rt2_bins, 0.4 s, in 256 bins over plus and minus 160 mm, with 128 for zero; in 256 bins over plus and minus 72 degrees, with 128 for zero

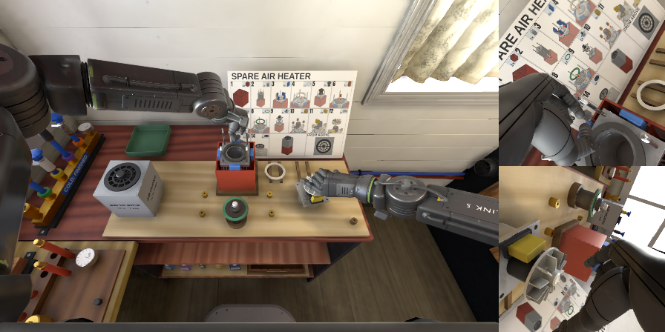R 465 -196 938, 86 19 -47, -25 97 -6, 60, tips 13 -10 103, 13 88 104, 5 37 63, -9 34 56, -18 32 51. L 571 27 988, -10 -1 -100, -90 42 8, 2, tips 15 -29 90, 15 -50 91, 6 -35 60, -8 -33 53, -18 -33 48. Base. Head 0 53. Camera 128 -1 1431, 60 0 -80, 0 -100 0

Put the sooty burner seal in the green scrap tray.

0 128 128 128 128 128 128 64 128 128 128 128 128 128 128 128 128 128 128 128 128 128 128 128 128 127 128 128 128 235 128 128 128 128 128 128 127 127 130 128 128 129 128 128 129 128 128 128 128 128
